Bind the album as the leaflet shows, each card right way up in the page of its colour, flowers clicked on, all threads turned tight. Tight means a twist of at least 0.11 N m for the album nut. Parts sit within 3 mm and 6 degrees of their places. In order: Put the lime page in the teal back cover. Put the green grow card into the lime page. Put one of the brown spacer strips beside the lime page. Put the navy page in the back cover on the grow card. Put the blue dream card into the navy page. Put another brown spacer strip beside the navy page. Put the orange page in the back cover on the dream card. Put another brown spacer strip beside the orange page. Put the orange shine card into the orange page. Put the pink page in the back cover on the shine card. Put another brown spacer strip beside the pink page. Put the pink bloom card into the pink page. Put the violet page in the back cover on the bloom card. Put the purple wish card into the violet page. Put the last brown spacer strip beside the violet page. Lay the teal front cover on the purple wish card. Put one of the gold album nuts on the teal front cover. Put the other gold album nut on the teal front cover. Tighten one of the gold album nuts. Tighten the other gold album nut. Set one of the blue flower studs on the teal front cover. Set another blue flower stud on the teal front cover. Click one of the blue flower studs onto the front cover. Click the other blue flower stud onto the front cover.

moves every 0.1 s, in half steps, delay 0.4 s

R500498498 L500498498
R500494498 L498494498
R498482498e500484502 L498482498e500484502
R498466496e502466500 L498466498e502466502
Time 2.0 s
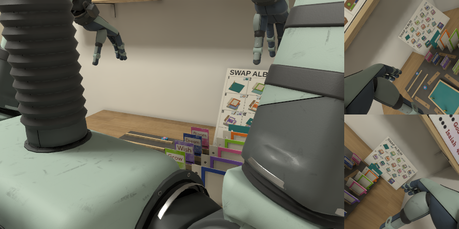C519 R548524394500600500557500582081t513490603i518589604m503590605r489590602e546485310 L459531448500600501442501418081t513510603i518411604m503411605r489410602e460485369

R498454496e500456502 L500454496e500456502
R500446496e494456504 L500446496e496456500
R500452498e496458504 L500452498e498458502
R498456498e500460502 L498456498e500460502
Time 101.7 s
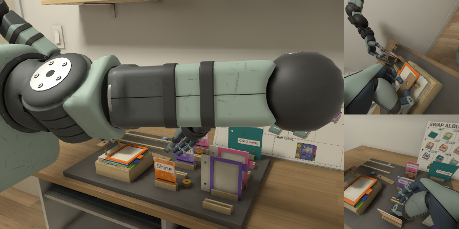C519 R501587425437575520547516587013t513526605i518552606m503552605r490553602e539528329 L450593450508599510414502551009t515477591i515446592m505463556r492465551e375497462

R496502498502500498500
hold
hold
hold
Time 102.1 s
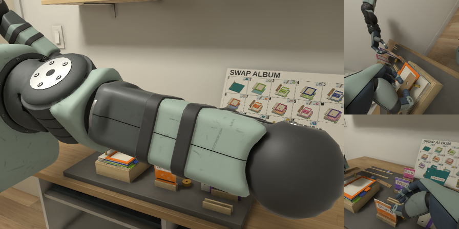C519 R502590420441573534545494589013t513526605i518552606m503552605r490553602e532540313 L450593450508599510414501551009t515477591i515446592m505463556r492465551e375498462

hold
R496498502 L496498500
hold
hold
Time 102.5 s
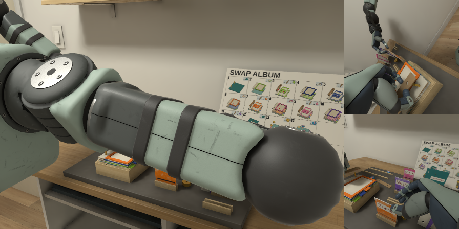C519 R502590420442573535545493589013t513526605i518552606m503552605r490553602e531541312 L450594450508599510414502551009t515477591i515446592m505463556r492465551e375498462

hold
R492510499504500500500 L498506500498498500500
R484520503506500498500 L498514500496496502500
R479524506504500498500 L498516500
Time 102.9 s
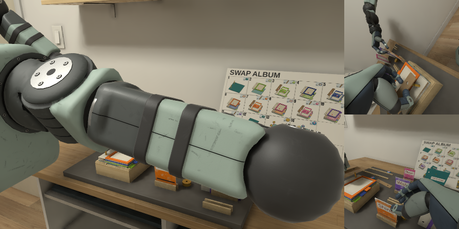C519 R502590420442573535545493589013t513526605i518552606m503552605r490553602e532540313 L450593450508599510414501551009t515477591i515446592m505463556r492465551e375497462

R479522508 L498514498498498500500
R488512505 L498512498
L498510500
R498498498
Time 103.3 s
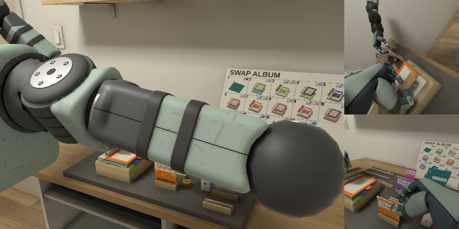C519 R500593421442573537545491589013t513526605i518552606m503552605r490553602e533540314 L450595450507599509413502550009t515477591i515446592m505463556r492465551e375499463

L498500498
hold
hold
L498514500
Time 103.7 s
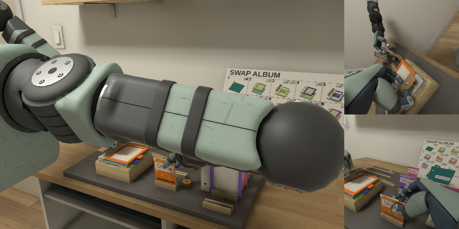C519 R498596422442573537545491589013t513526605i518552606m503552605r490553602e535537319 L450598450507599508413502549009t515477591i515446592m505463556r492465551e376501464

L498528500
L496520498
L496506498
hold
hold
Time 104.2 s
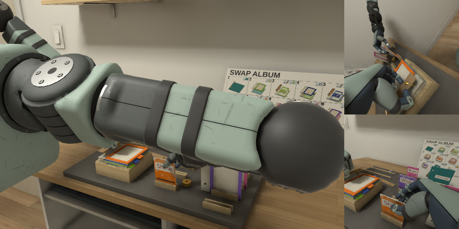C519 R498596422442573537545490589013t513526605i518552606m503552605r490553602e535537319 L450599450507599508413502549009t515477591i515446592m505463556r492465551e377502464

R496502498504500500500t500504500i500496500m500496500r500497500 Lt499499500i500502499
R498506496506500500500t500506500i500494500m500495500r500495500 Lt501500500i500501500
Rt500506500i500494500m500494500r500495500 Lt500501500i500499500
Rt500506500i500494500m500494500r500495500 L498496500
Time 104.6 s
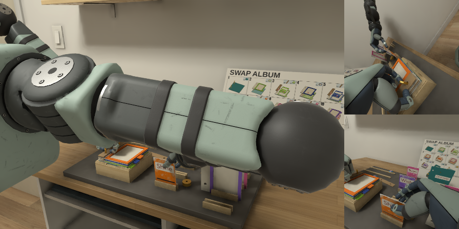C519 R498596422442573537545490589013t513526605i518552606m503552605r490553602e535537319 L450602450507599508413502549009t515477591i515446592m505463556r492465551e378504465

Rt500506500i500494500m500494500r500495500 L498486500t500502500i500498500
R496494500t500504499i500496499m500498499r500495500 L496472502t499505500i499494500m500501503r500501502
R496476500498498502500t501508496i499495497m500498498r500493500 L487458511t499508501i499492499m500501504r500501503
R498460500494498504500t501514494i499494497m500497498 L476452526498498502500t499508500i499491499m500500505r500501504
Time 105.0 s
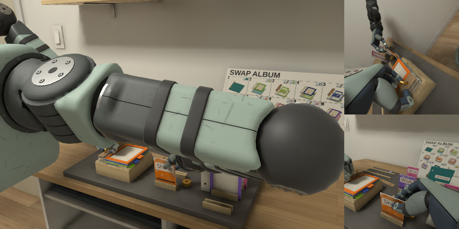C519 R498597421442571539545488589004t513531605i518547606m503548606r490549602e535537319 L450602450507599508413502549010t515477591i515447592m505463556r492465551e378504465

R498464500485500507500t502515493i500496497r500498499 L460464549496498504500t499504499m500500503
R498478500475500512500t501515494r501497499 L447482566494496506500m500500502
R498484506469498514500i500494497 L440490574494496506500
R495484510469498514500t500512496i499492497r500498499 L442490574494496506500
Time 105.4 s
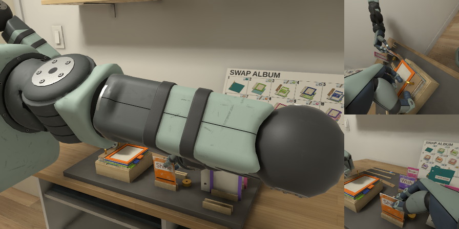C519 R498595421441571538544489589000t513532605i518543606m503544605r489543603e534538317 L449597451507599508413502549017t514482591i514441592m505464559r492466552e375500463

R484478521469500516500 L451492560496498506500
R473472534469500518500 L463492543498498504500
R462474549471498518500e513426613 L478494522498498502500
R455480559473498518500 L493498508
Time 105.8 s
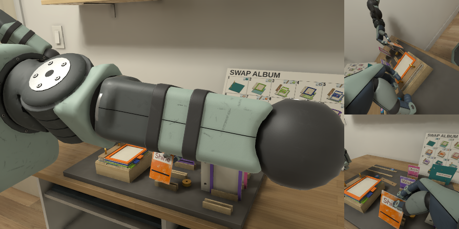C519 R498589422435571526544508589000t513535604i518545605m503543605r490541603e536534321 L439591464503600504412501547024t513486590i513435592m505464562r492466555e365497462

R451488560470498520500
R451496562470498520500
R449500562472498520500
R451506560473498518500
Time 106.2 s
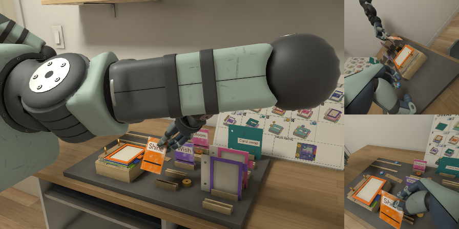C519 R493584429426567509541534585000t513535604i518545606m503543605r489541602e540520340 L431590474501600501411500545024t513486590i513435592m505464562r492466555e361497461

R453516559473500518500
R456526555473500518500i499491496m501497498
R469532538477498516500
R483530519483498513500
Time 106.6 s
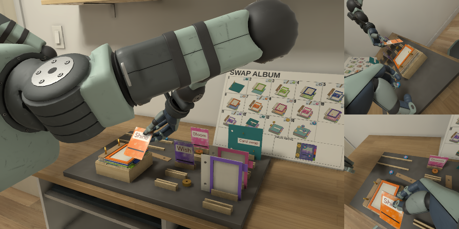C519 R481582442417555494532557575000t513535604i518545606m503543605r489541602e537511366 L431590475500600501411500545024t513486590i513435592m505464562r492466555e361497461

R494518506492500505500
L498498496
R500498496500502500500
hold
